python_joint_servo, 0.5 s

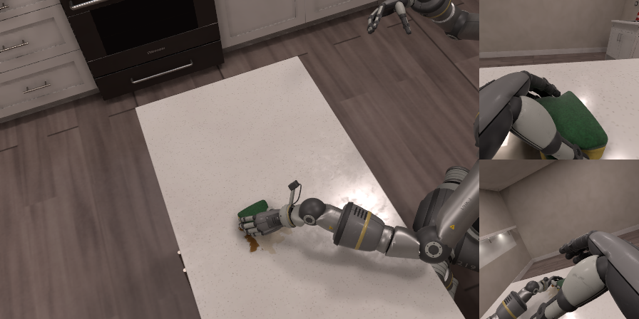R joints 55 34 -18 123 -84 60 -127, 466 -26 365, -35 88 -33, 86 44 26, 81, tips 13 -10 103, 18 89 104, 3 90 105, -11 90 102, -24 88 86. L joints 27 45 -6 81 28 -39 71, 676 475 22, 61 -32 -72, -59 -80 -14, 80, tips 14 9 104, 18 -83 105, 4 -84 105, -11 -79 102, -24 -78 90. Torso joints 260. Camera 228 1178 1361, 34 -51 -79, -89 -43 -10
right.servo_j([0.966, 0.594, -0.311, 2.139, -1.472, 1.055, -2.224])
right.gripper.move(0.081)
right.move_thumb(0.013, -0.010, 0.103)
right.move_index(0.018, 0.089, 0.104)
right.move_middle(0.003, 0.090, 0.105)
right.move_ring(-0.011, 0.090, 0.102)
right.move_little(-0.024, 0.088, 0.086)
left.servo_j([0.472, 0.781, -0.096, 1.416, 0.481, -0.684, 1.232])
left.gripper.move(0.080)
left.move_thumb(0.014, 0.009, 0.104)
left.move_index(0.018, -0.083, 0.105)
left.move_middle(0.004, -0.084, 0.105)
left.move_ring(-0.011, -0.079, 0.102)
left.move_little(-0.024, -0.078, 0.090)
torso.move(0.260)

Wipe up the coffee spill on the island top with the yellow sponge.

right.servo_j([0.960, 0.594, -0.312, 2.138, -1.472, 1.054, -2.228])
left.servo_j([0.595, 0.807, -0.186, 1.228, 0.602, -0.601, 1.128])
left.gripper.move(0.065)
left.move_thumb(0.013, 0.004, 0.105)
left.move_index(0.017, -0.081, 0.105)
left.move_ring(-0.011, -0.077, 0.102)
left.move_little(-0.023, -0.078, 0.090)
torso.move(0.261)
